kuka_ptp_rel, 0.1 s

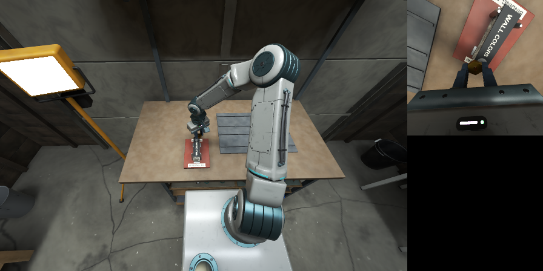R joints 13 45 43 114 -49 41 -150, 493 161 118, 0 0 -100, -53 85 0, 26. Torso joints 553. Base. Camera -3 148 795, 59 -2 -81, -3 -100 0

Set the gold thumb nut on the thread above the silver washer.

PTP_REL {A1 -0.41, A2 0.25, A3 -0.08, A4 -0.29, A5 -0.05, A6 0.09, A7 0.24}
GRIP(0.4)
